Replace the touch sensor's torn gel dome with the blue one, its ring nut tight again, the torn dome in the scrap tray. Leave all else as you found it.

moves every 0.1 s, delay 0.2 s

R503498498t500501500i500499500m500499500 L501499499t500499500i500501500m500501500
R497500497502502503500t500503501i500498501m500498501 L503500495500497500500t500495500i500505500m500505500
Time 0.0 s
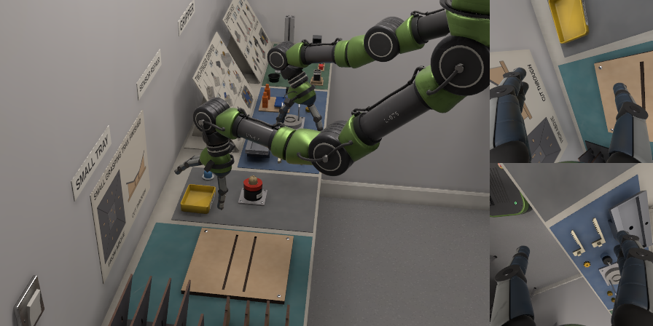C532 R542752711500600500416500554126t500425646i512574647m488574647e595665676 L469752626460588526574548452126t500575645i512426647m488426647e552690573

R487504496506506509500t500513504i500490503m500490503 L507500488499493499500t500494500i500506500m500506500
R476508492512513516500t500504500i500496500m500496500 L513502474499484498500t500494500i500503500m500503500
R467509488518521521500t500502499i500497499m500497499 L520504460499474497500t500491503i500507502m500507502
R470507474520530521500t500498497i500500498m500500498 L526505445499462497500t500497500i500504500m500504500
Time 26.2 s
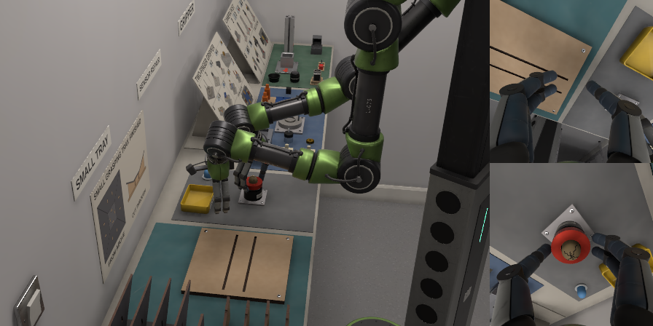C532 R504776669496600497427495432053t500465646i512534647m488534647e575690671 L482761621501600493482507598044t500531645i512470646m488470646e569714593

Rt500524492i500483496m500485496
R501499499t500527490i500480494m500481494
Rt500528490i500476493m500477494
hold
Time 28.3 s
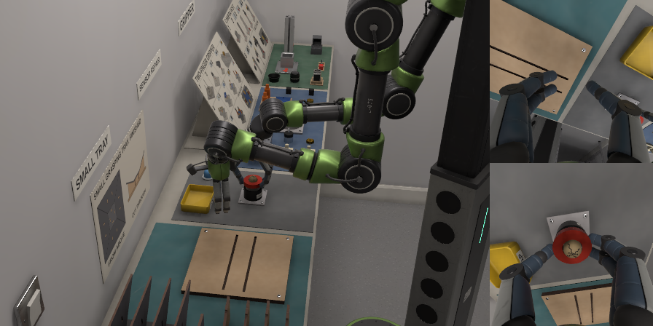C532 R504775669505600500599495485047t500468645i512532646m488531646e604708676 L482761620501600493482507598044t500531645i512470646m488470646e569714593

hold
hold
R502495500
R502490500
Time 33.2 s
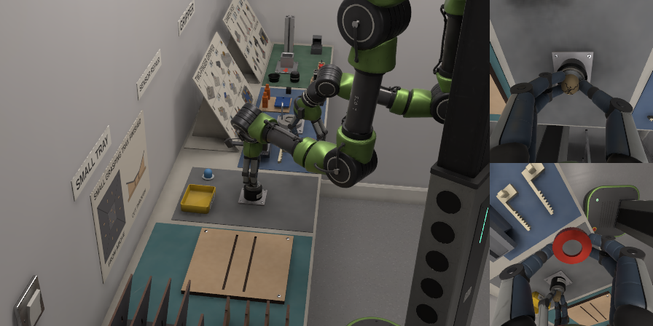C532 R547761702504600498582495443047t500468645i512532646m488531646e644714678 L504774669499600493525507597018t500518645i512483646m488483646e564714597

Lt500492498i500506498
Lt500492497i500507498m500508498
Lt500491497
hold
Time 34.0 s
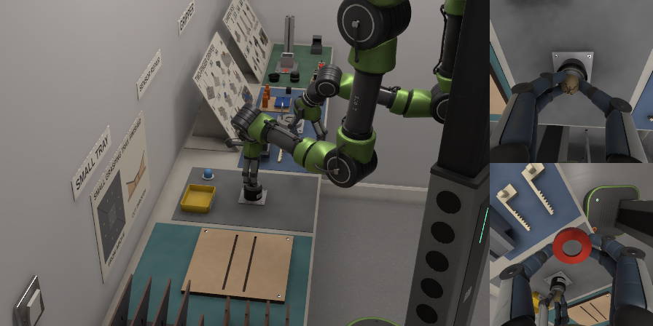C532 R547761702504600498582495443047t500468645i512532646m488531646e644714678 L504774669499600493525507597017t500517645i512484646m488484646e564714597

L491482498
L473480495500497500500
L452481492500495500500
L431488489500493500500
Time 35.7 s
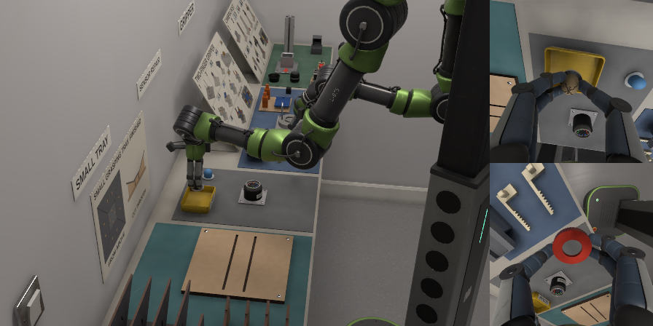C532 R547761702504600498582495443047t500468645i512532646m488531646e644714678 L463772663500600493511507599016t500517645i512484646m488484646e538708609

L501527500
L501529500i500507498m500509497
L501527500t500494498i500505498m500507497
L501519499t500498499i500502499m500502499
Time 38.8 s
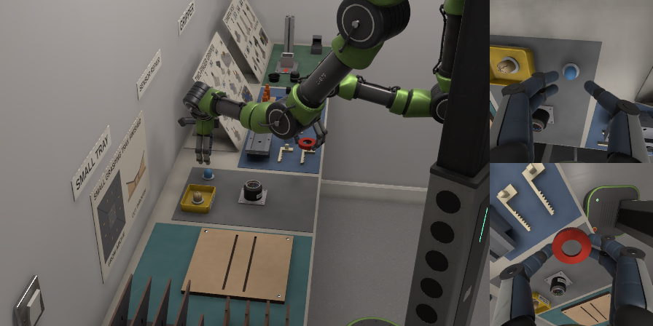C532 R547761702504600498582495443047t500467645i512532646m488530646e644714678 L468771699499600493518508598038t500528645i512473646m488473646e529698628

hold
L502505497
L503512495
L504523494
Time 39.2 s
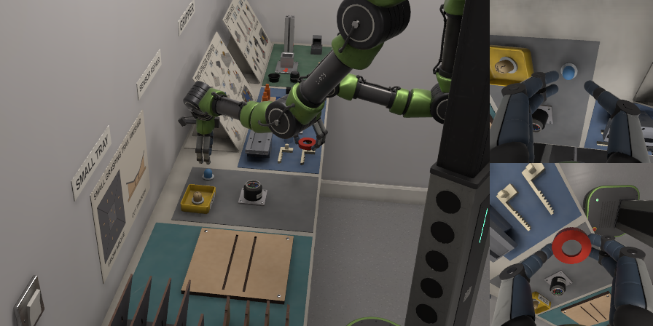C532 R547761702504600498582495443047t500467645i512532646m488530646e644714678 L468771699499600493518507598038t500528645i512473646m488473646e529698628

L503529494
L502531496
L501529498
L501520499
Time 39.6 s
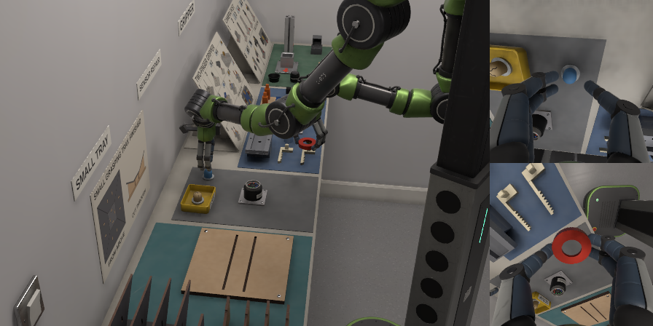C532 R547761702504600498582495443047t500467645i512532646m488530646e644714678 L469779697499600493518507598038t500528645i512473646m488473646e528697629

hold
hold
Lt500497500i500503500m500504500
L502500499t500489500i500511500m500512500
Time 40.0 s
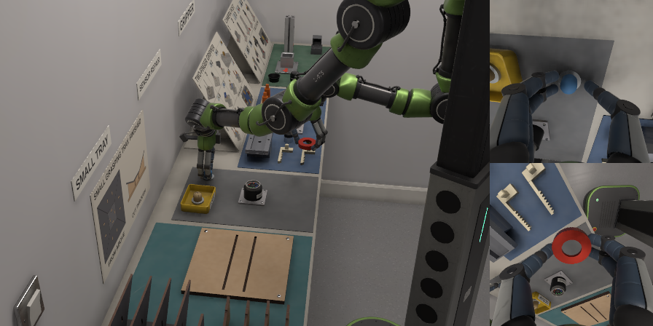C532 R547761702504600498582495443047t500467645i512532646m488530646e644714678 L469785697499600493518507598038t500528645i512473646m488473646e526696630

L501500499
Li500507500m500506500
Lm500503499
Lt500495498i500504499m500505498
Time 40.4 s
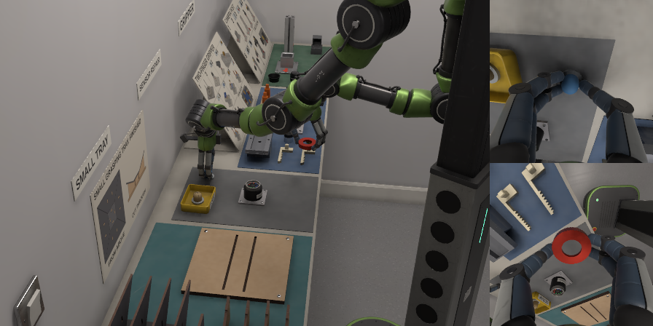C532 R547761702504600498582495443047t500467645i512532646m488530646e644714678 L469785697499600493518507598020t500519645i512482646m488482647e526696630

Lt500491496i500507497m500508497
hold
Lt500491497i500507498m500509498
hold
hold
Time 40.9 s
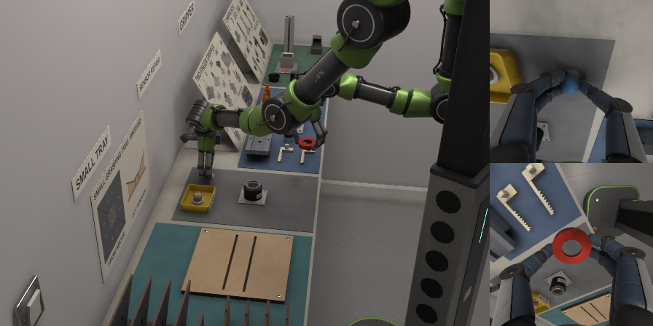C532 R547761702504600498582495443047t500467645i512532646m488530646e644714678 L469785697499600493518507598017t500517644i512483646m488483646e526696630

hold
L501492499
L502483499
L504470497
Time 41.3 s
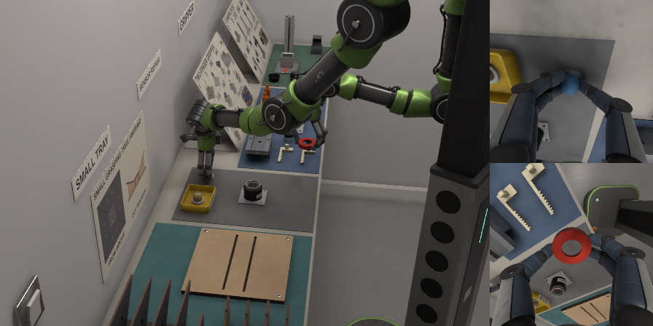C532 R547761702504600498582495443047t500467645i512532646m488530646e644714678 L469785697499600493518507598017t500518644i512484646m488483647e526696630

L510459493
L525454481500501500500
L543456466500502500500
L561468451500503500500
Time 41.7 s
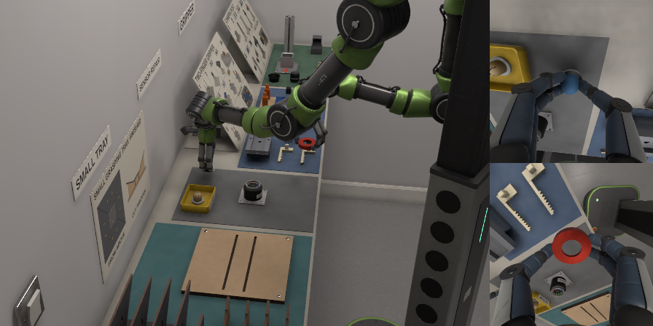C532 R547761702504600497582495443047t500467645i512532646m488530646e644714678 L471774696499600493519507598017t500518644i512484646m488483647e532701625

L573481441500504500500
L575495440499504499500
L569503445499504499500
L551507459
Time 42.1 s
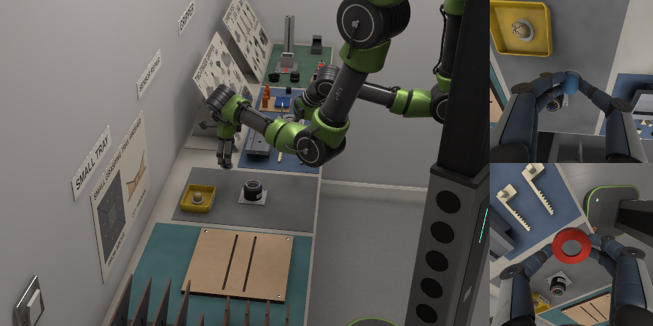C532 R547761702504600497582495443047t500467645i512532646m488530646e644714678 L491766680498600494522506597017t500518644i512484646m488483647e552712608

L532507474
L516505487
hold
hold
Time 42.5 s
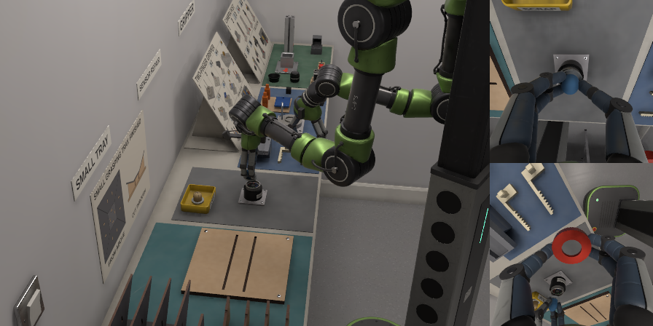C532 R547761702504600498582495443047t500467645i512532646m488530646e643714678 L504768670498600494524507597017t500518644i512484646m488483647e563714597

hold
L502499499
hold
hold
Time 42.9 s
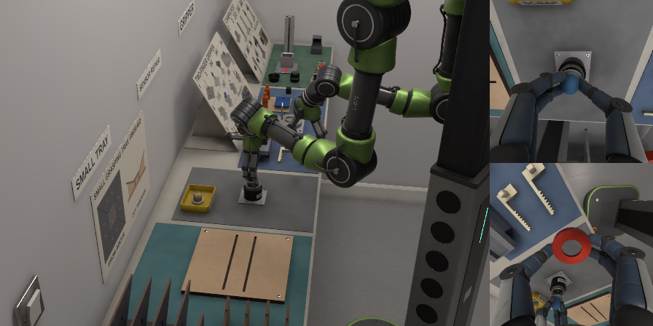C532 R547761702504600498582495443047t500467645i512532646m488530646e643714678 L504769670499600493525507597017t500518644i512484646m488483647e564714597

hold
L501503499
L501506499
L501510499
L501511499
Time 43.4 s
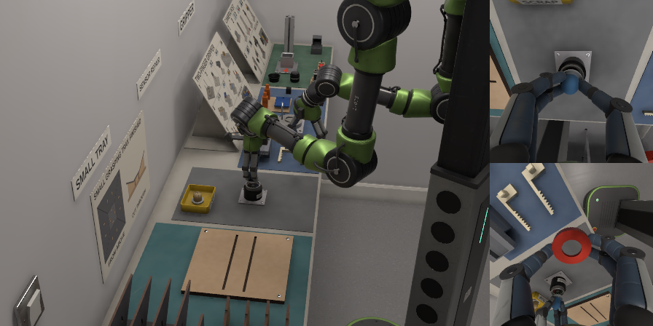C532 R547761702504600498582495443047t500467645i512532646m488530646e643714678 L504769670499600493525507597017t500518644i512484646m488483647e564714597

L501510499
L501508499
L501505499
L501503500
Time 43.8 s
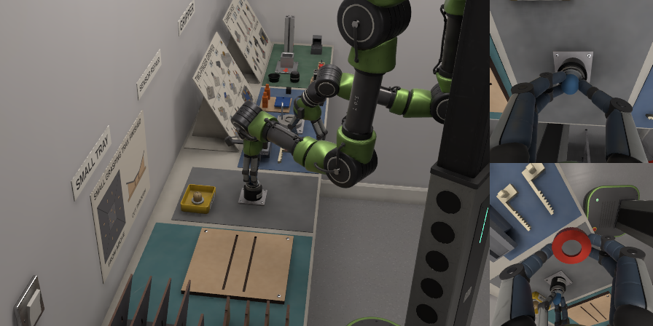C532 R547761702504600498582495443047t500467645i512532646m488530646e644714678 L505773669499600493525507597017t500518644i512484646m488483647e564714597

L501502500
hold
hold
Lt500494498i500505498m500507497
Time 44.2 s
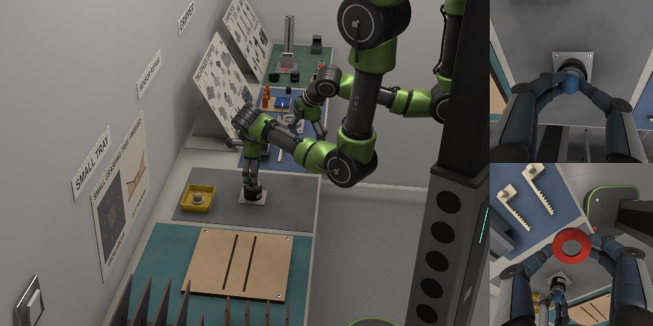C532 R547761702504600498582495443047t500467645i512532646m488530646e644714678 L505774669499600493525507597017t500518644i512484646m488483647e564714597

Lt500498499i500502499m500502499
Lt500501500i500499500m500499500
Lt500502500i500498500m500498500
Lt500503500i500496500m500497500
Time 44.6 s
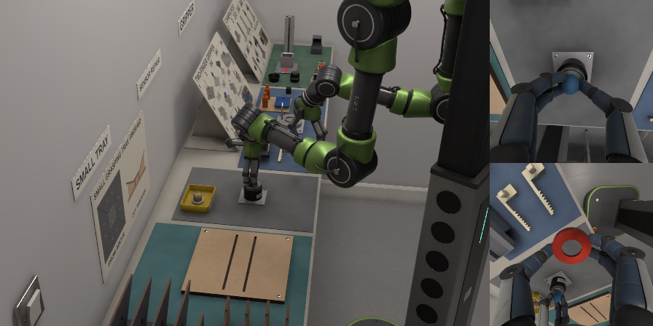C532 R547761702504600498582495443047t500467645i512532646m488530646e643714678 L505774669499600493525507597020t500519645i512483646m488482647e564714597

Lt500504500i500495500m500496500
Lt500508500i500492500m500491500
Lt500506500m500493500
Lt500504501
hold
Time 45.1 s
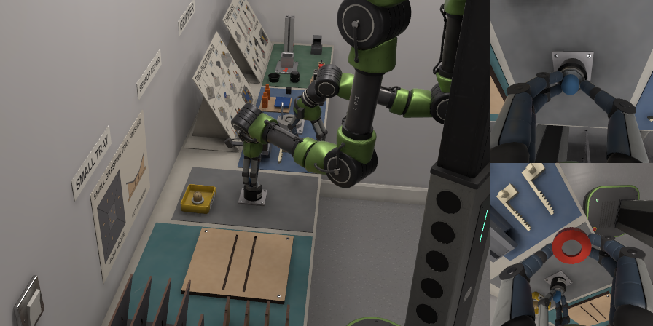C532 R547761702504600498582495443047t500467645i512532646m488530646e643714678 L505774669499600493525507597032t500525645i512476646m488476647e564714597

hold
L501498499
L501494499
L501486499
R499500498 L500477498
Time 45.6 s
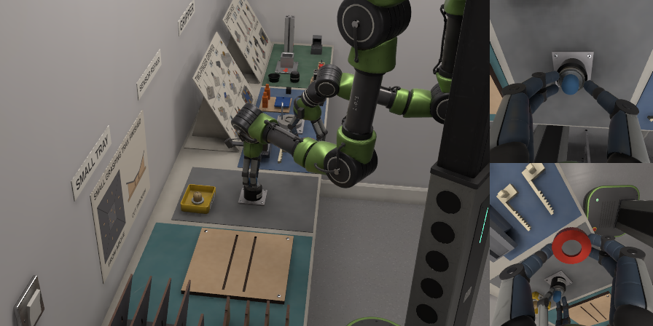C532 R547761702504600498582495443047t500467645i512532646m488530646e643714678 L505774669499600493525507597037t500528646i512474646m488473647e564714597

R492500493500497500500 L496470490500498500500
R482500485500494500500 L490468478500495500500
R465499472500488500500 L481474458500490500500
R449499459500484500500 L472483440500485500500
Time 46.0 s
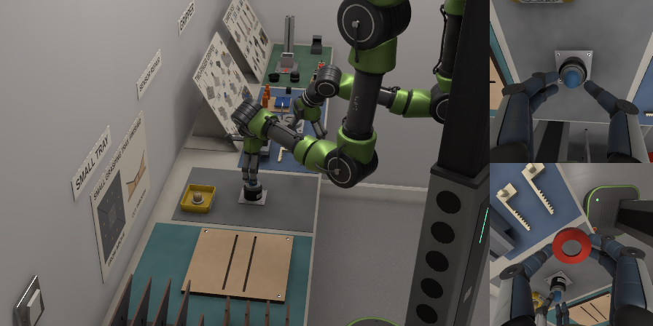C532 R546761702504600498583495444047t500467645i512532646m488530646e642714678 L504767668499600493524507597037t500528646i512474646m488473647e564714596

R435499448500479500500 L465491424500481500500
R427499441500477500500 L460496415500478500500
R426501440499476501500 L460498413499478500500
R430504443499478501500 L462499417499479500500
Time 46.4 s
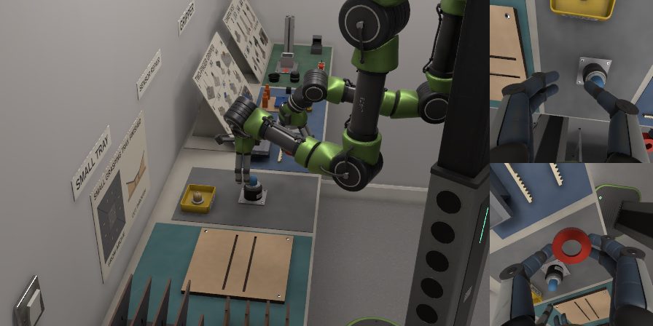C532 R530762690505600499591495459047t500467645i512532646m488530646e626714679 L495761650500600494508506599037t500528646i512474646m488473647e569714592

R443507453499482501500 L470500431499483501500
R457510464499486501500 L478500448499487501500
R475510479 L488500468499492501500
R488509490499495501500 L495499484
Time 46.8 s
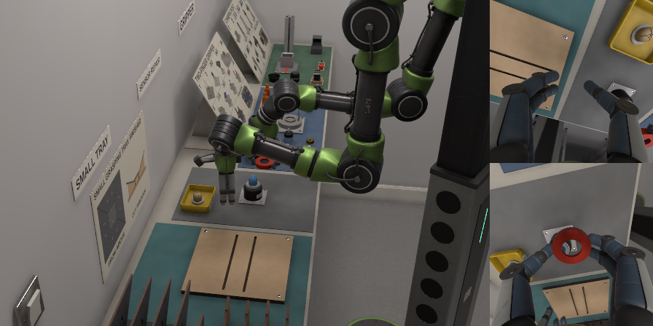C532 R509763673505600500598495481047t500467645i512532646m488530646e608710676 L484761626501600494487506599037t500528646i512474646m488473647e569714592

R497506497
L501499499499499500500
L501499500
hold
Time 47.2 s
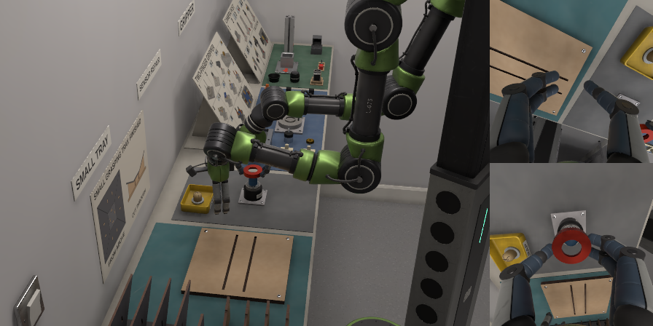C532 R504766669505600499599495487047t500467645i512532646m488530646e605709676 L482761620501600494482506598037t500528646i512474646m488473647e569714593

hold
R501503500
R502508500
R502514500
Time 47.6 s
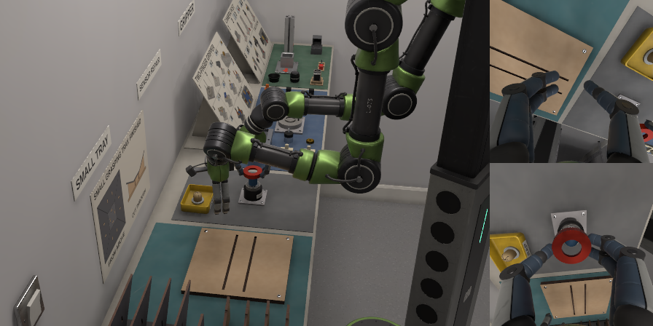C532 R504766669505600499599495487047t500467645i512532646m488530646e605709676 L481762620502600493481507598037t500528646i512474646m488473647e569714593

R502519500
R501521500
R501520500
R501515500
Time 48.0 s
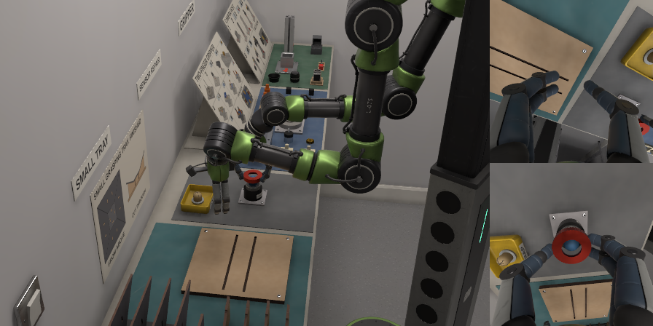C532 R504772669505600499599495487047t500467645i512532646m488530646e605709676 L481761620502600493481507598037t500528646i512474646m488473647e569714593

R502510500
hold
hold
hold
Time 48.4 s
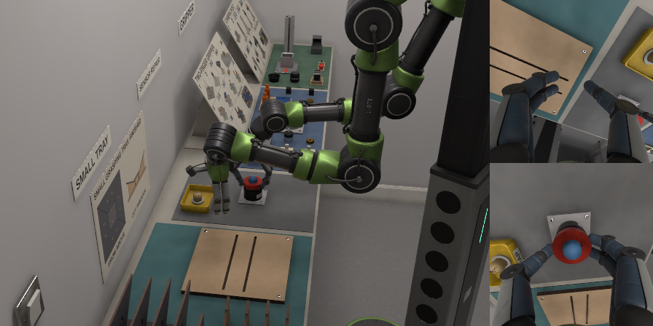C532 R504776669505600499599495487047t500467645i512532646m488531646e604708676 L481761620502600493481507598037t500528646i512474646m488473647e569714593

hold
R501501500500515500500
R501501500500532500500
R501501500500552499500
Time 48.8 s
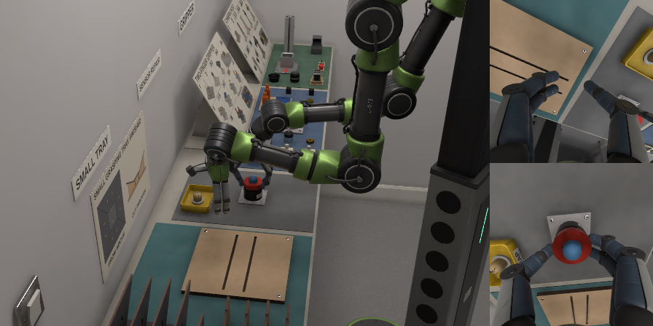C532 R504776669504600499599495485047t500467645i512532646m488531646e604708676 L482761620502600493481507598037t500528646i512474646m488473647e569714593

R501501501500567499500
R501501501500577500500
R501501501501582500500
R501501501501584500500
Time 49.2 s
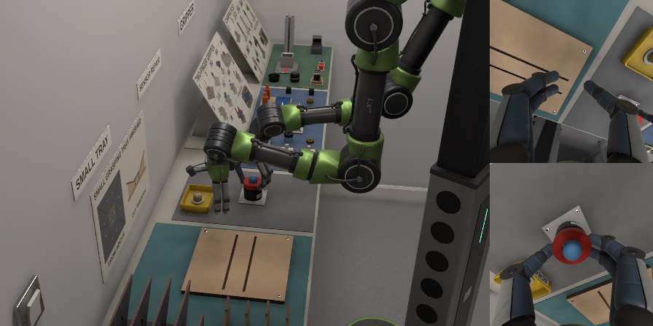C532 R504776669504600495572494431047t500467645i512532646m488531646e599706673 L481761620502600493481507598037t500528646i512474646m488473647e569714593

R501500501501584499500
R501500501501584499500
R501500500501584499500
R501500500501584499500
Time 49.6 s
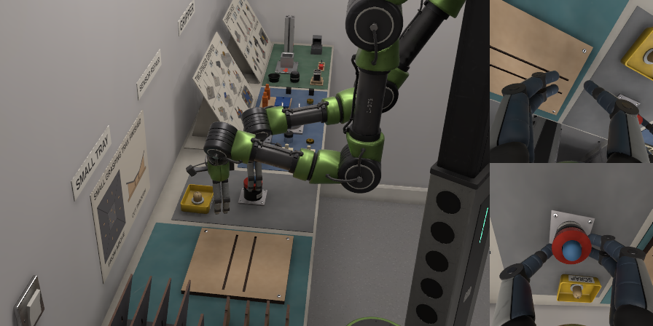C532 R504776669499600494492494401047t500467645i512532646m488530646e586699670 L482761620501600493481507598037t500528646i512474646m488473647e569714593

R502500500500583499500
R502500500500583499500
R502500500499584499500t500527492i500480494
R502500500499584499500
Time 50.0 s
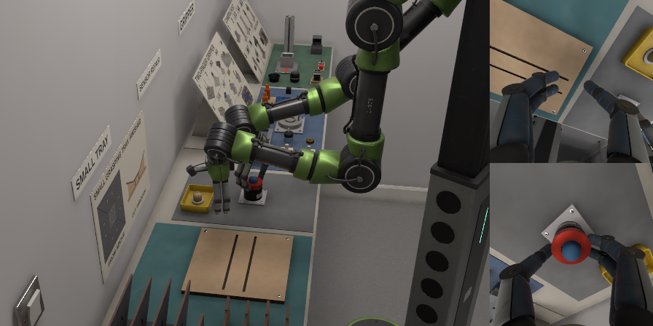C532 R504776669495600498418494443047t500466645i512531646m488530646e573689671 L482761620501600493481507598037t500528646i512474646m488473647e569714593

R502500500499584499500
R501500499499584500500
R501500499499584500500
R501500499498584501500
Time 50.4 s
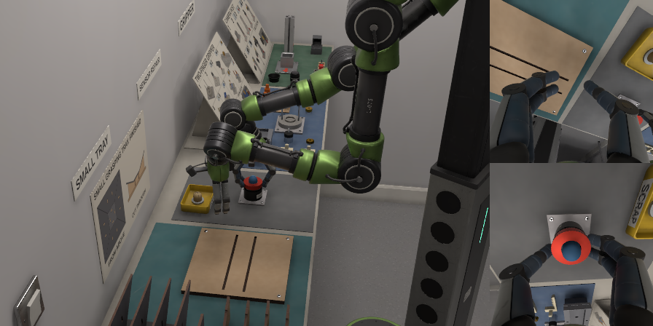C532 R505776669495600503404495528047t500466645i512531646m488530646e571687676 L482761620501600493481507598037t500528646i512474646m488473647e569714593

R501500499498584501500
R501500499499584501500
R500500499499584501500
R500500499499584501500
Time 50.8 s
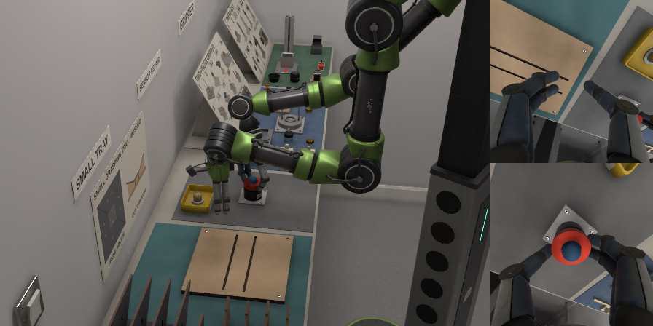C532 R505776669499600506461494592047t500466645i512531646m488530646e582697680 L482761620502600493481507598037t500528646i512474646m488473647e569714593

R500500499499584502500
R500500499499583502500
R500500499500581502500t500522495i500483496m500484496
R499499499500573502500t500509499i500493499m500494499
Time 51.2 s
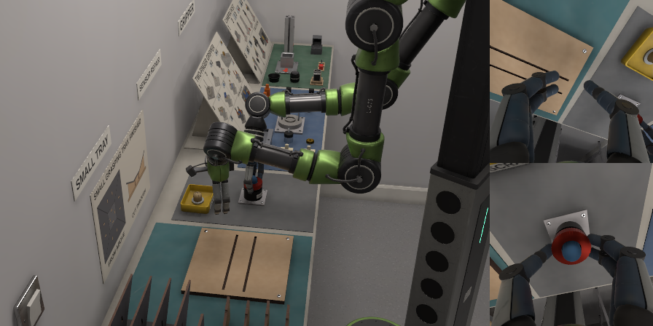C532 R505776669504600505547494588047t500467645i512531646m488530646e596705680 L482761620502600493481507598037t500528646i512474646m488473647e569714593

R499499499500562502500t500499500i500501500m500501500
R499499500500543502500t500498500i500502500m500502500
Rt500497500i500503500m500503500
Rt500496500i500503500m500503500
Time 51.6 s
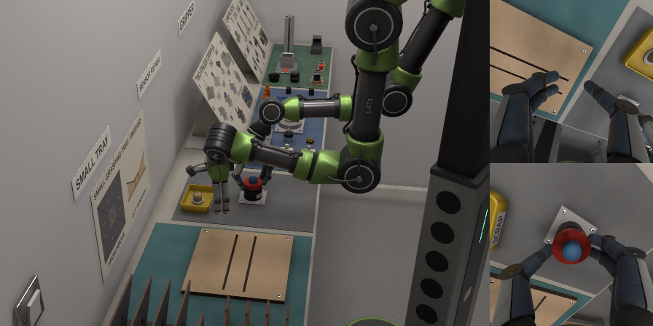C532 R504776669505600502593494537051t500465645i512533646m488532646e604708678 L481761620502600493481507598037t500528646i512474646m488473647e569714593

Rt500493500i500508500m500508500
Rm500508500
hold
R502500500500499500500m500502500
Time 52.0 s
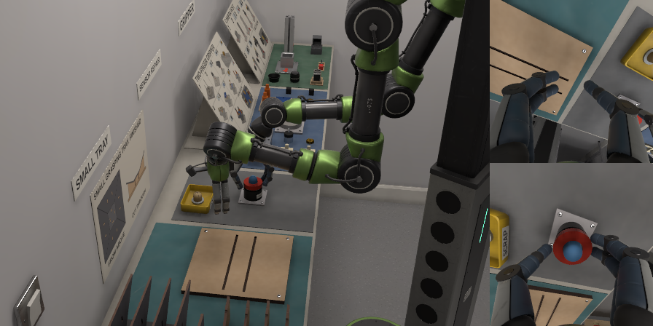C532 R504776669505600501596495528063t500459645i512539646m488539646e604708677 L481761620502600493481507598037t500528646i512474646m488473647e569714593

R502499500500487500500
R502499501500472500500
R501499501500452500500
R501499501500437500500
